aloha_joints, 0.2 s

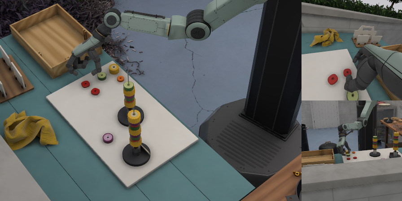R joints 56 39 59 27 -63 -2, 597 -542 812, 32 28 -91, 64 -77 0, 33, tips 21 20 133, 21 92 135, 8 52 89, -13 49 80. Torso joints 576. Camera 1543 618 2275, -51 -43 -74, -64 77 -1
[0.980, 0.681, 1.038, 0.465, -1.107, -0.034, 0.29, 0.021, 0.020, 0.133, 0.021, 0.092, 0.135, 0.008, 0.052, 0.089, -0.013, 0.049, 0.080, 0.576]

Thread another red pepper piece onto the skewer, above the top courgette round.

[0.975, 0.682, 1.008, 0.467, -1.079, -0.043, 0.25, 0.022, 0.024, 0.129, 0.022, 0.088, 0.131, 0.008, 0.052, 0.089, -0.013, 0.048, 0.080, 0.576]
